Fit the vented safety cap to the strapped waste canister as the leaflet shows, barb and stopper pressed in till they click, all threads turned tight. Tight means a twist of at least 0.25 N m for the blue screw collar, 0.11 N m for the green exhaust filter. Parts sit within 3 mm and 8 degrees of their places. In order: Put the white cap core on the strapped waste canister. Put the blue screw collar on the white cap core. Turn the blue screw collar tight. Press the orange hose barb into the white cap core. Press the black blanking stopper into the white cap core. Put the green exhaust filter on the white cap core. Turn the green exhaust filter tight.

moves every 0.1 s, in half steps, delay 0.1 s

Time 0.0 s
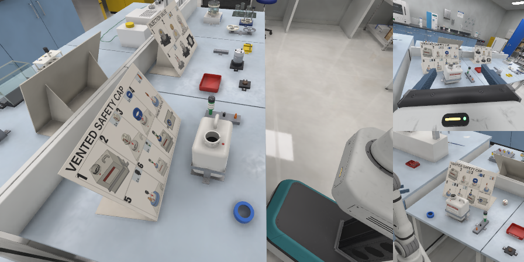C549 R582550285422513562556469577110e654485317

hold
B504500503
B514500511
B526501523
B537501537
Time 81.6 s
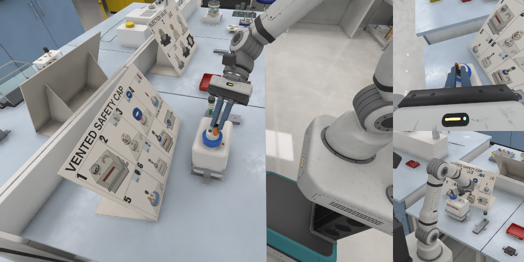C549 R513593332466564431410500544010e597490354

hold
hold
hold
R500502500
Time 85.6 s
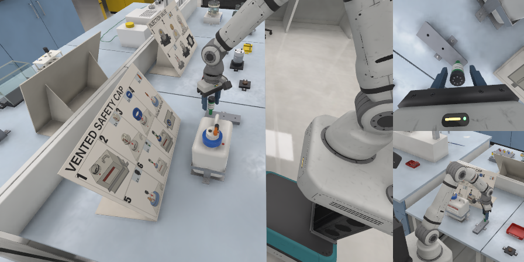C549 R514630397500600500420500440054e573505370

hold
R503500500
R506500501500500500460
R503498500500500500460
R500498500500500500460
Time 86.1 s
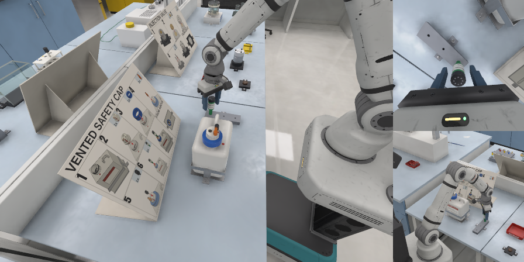C549 R515630397500600500420500440052e574505370

R500500500500500500460
R502500499500500500466
hold
R500500500
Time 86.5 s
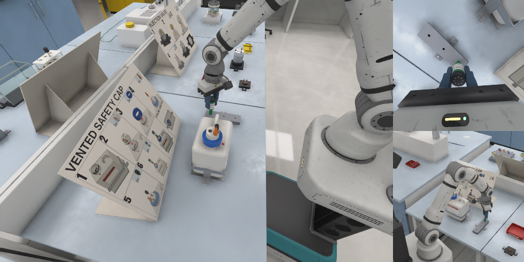C549 R515630397500600500420500440028e574505370

hold
hold
R500482500500498500500
R500464497500492500500
R502454489500472500500
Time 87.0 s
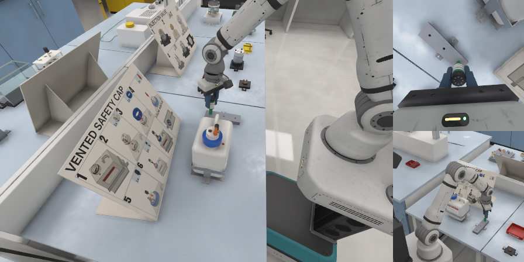C549 R515628397500600500421500439028e574505370

R502454479500448500500
R501454470500426500500
R500450463500410500500
R503448456499404498500
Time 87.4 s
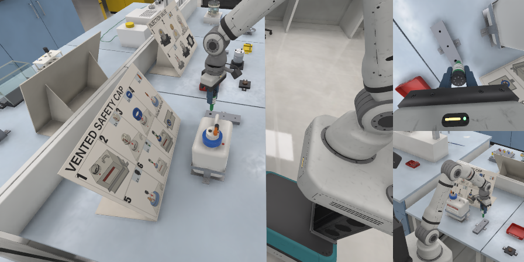C549 R515618392500600500452500412028e580500366

R503446453499402498500
R504440450500402500500
R506434446500402500500
R507430441500402500500
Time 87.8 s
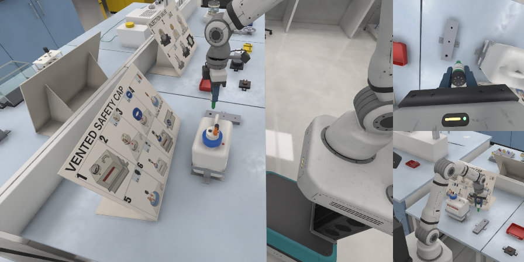C549 R516606382500600500520500402028e587495359

R504428438499402498500
R505424435499402498500
R506422434499402498500
R508426433497402500500
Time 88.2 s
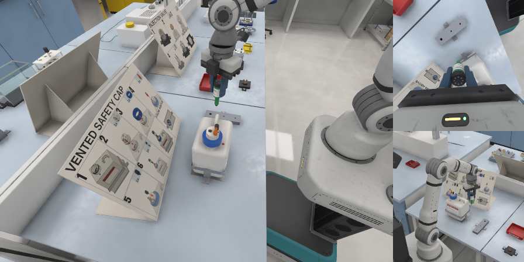C549 R517591369500600501579500439028e596491352

R504434433497402500500
R500444436498404501500
R499454437500404500500
R499464437500402500500
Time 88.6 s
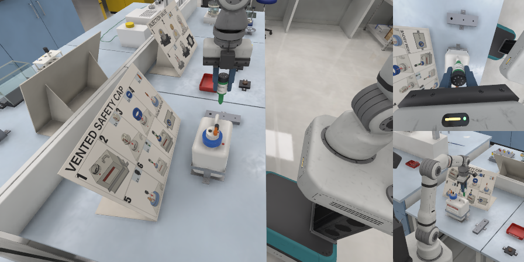C549 R518577354500600501599500513028e605488347

R496472439499402498500
R494484440497402500500
R492490441497404500500
R491498447498410501500
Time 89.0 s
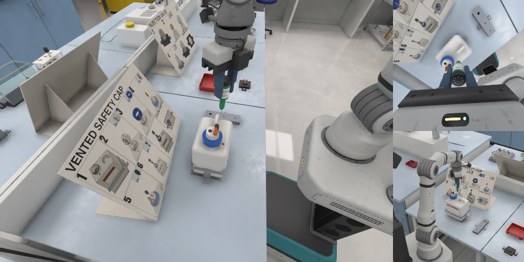C549 R517573343500600500573500568028e606487345

R492502454500422500500
R493504466500440500500
R495504476500458500500
R497502490498478501500
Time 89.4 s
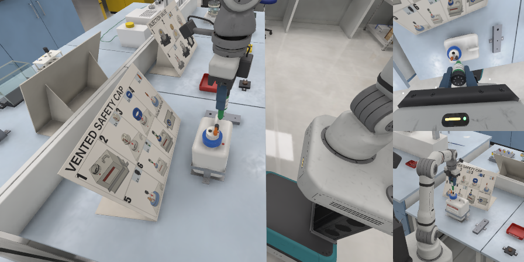C549 R516573334500600501530499595028e604488342

hold
R500498500
hold
hold
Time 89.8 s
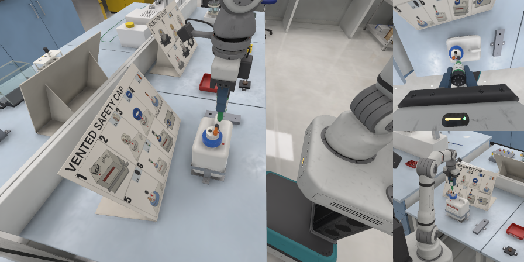C549 R516573333500600500524500597028e604488342

hold
hold
R484504499
R469510498
R469520498
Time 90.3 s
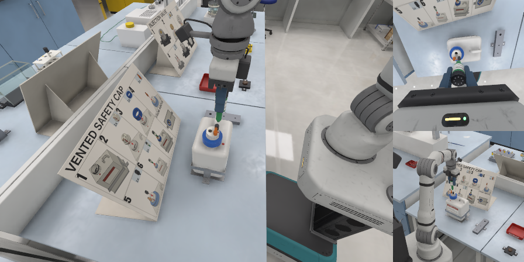C549 R514573333499600500524500597028e603488342

R480526497
R493528497500500500500
R497528500
R498524501
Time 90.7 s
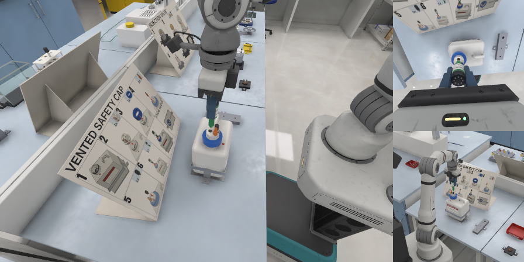C549 R510579332500600500524500597028e597490342

R501518502
R502514499
R502512499
R500508500
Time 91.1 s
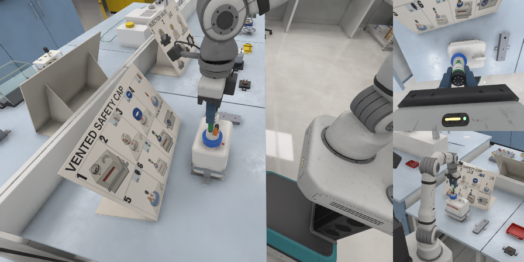C549 R510583332500600500524500597028e595490341

hold
hold
R500504500500546500500
R500504500500592500500
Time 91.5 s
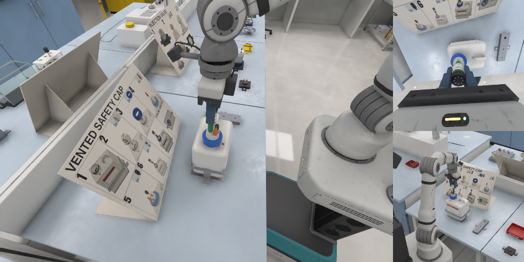C549 R510583332500600500527500596028e595491341

R500504500500614500500
R500504500500614500500
R500504500500616500500
R501504502500616500500
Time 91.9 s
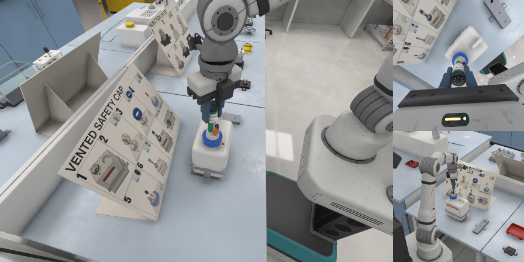C549 R510583332500600500587500549028e595491341

R501504502500616500500
R501504502502616499500
R503504500502616499500
R503504500500616500500
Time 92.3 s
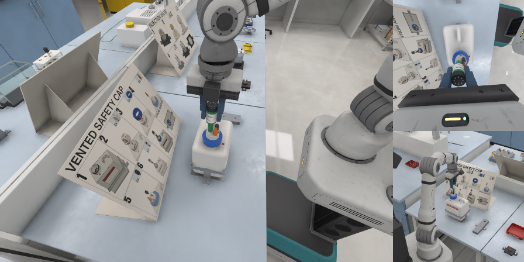C549 R510583332500600500591500459028e595491341

R503504500500614500500
R503504500500614500500
R503504500500616500500
R504506499500616500500
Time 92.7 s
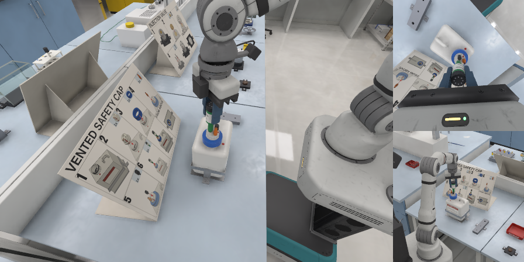C549 R510583332500600500543500410028e595491341

R504506499500616500500
R504506499500616500500
R504506499500616500500
R504504499500616500500
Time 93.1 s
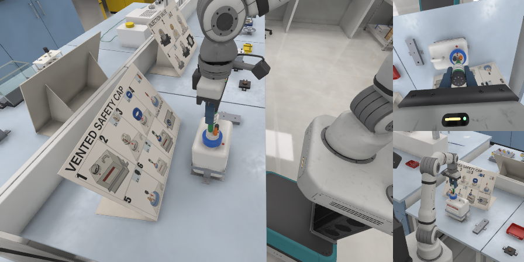C549 R510583333499600500453500412028e595490341

R503504498500616500500
R503504498500616500500
R503504498500614500500
R503502498500614500500
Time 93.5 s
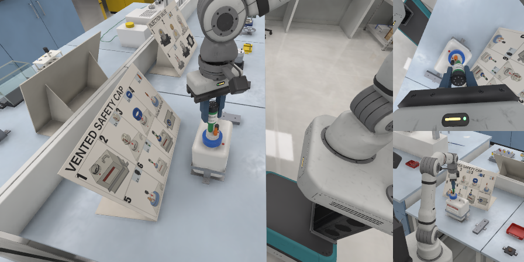C549 R510583333499600500407499464028e595491341

R503500498500616500500
R502500496500616500500
R502498496500616500500
R502498496500616500500
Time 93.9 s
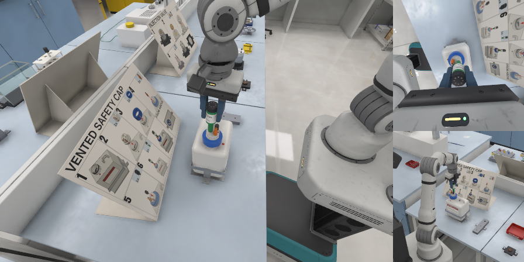C549 R510583333499600500410499543028e596490341

R500496497500616500500
R500496497500608500500
R500494497500570500500
R500494497500528500500
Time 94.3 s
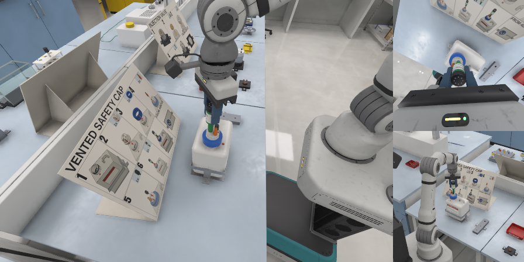C549 R510583333500600500466500594028e595491341

hold
hold
R500494497500500500510
hold
hold
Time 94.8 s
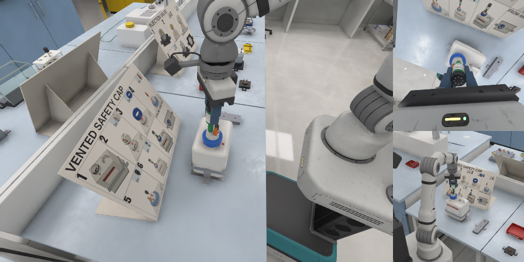C549 R510583333500600500471500596028e596490341

hold
R500500500499494498500
R501502502499456498500
R501502502500414500500
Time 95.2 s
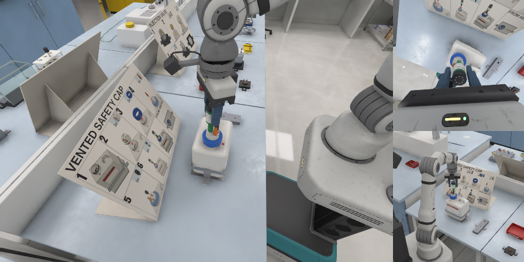C549 R510583332500600500466500594038e596490341

R501502502500392500500
R500500500500390500500
R500502500500388500500
R500500500500388500500
